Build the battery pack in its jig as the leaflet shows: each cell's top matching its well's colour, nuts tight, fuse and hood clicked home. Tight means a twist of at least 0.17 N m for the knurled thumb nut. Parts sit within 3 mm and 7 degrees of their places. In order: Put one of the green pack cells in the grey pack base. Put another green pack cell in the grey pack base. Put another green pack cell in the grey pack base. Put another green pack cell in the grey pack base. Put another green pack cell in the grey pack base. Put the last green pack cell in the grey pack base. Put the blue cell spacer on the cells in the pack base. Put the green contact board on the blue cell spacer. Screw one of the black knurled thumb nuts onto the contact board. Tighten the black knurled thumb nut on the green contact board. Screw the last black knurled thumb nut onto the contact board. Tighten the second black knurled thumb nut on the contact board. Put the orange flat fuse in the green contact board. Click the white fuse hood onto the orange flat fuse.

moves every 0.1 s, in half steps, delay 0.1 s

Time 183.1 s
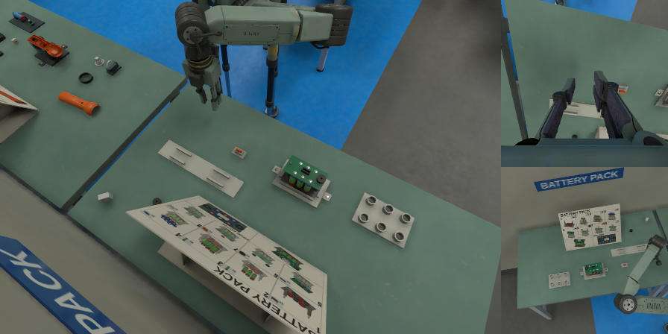C563 R462657387500600500593500463032e546615413

B497487506
B498489505
B498492503
B499495502
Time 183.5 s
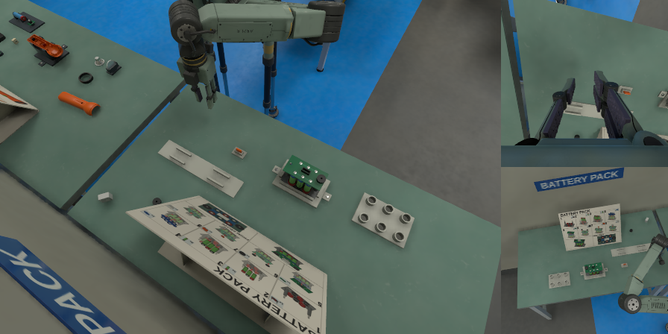C563 R459657389500600500594500465032e543615416

hold
hold
hold
hold
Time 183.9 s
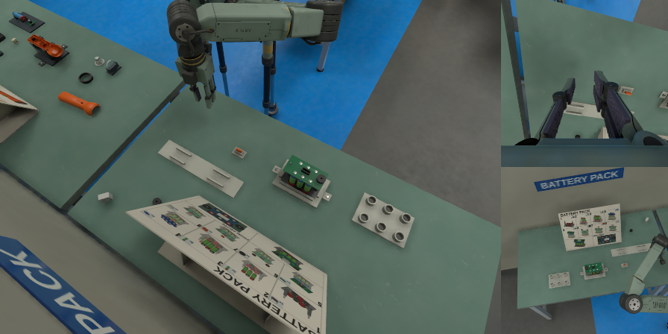C563 R458657389500600500594500465032e542615417

R487506474500484500510
R473514445500464500500
R461520420500446500500
R455522406499438502500
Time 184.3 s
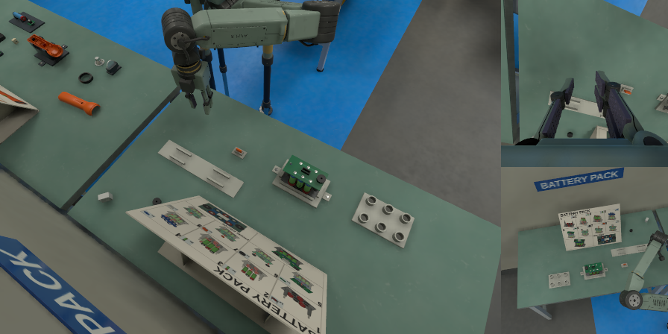C563 R455658382500600501598500481040e539614414

R453522402499434502500
R452522401497432501500
R450524400497430501500
R450522400497432501500
